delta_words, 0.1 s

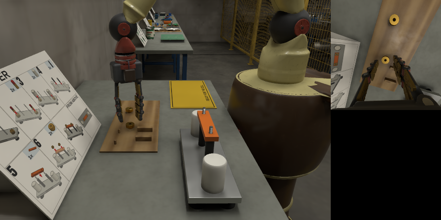R -120 353 758, 1 100 -1, 92 -1 39, 48. Camera 410, 0 41 91, 100 0 0

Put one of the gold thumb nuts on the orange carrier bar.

R down 8 near 1 tipaway 0 close 4
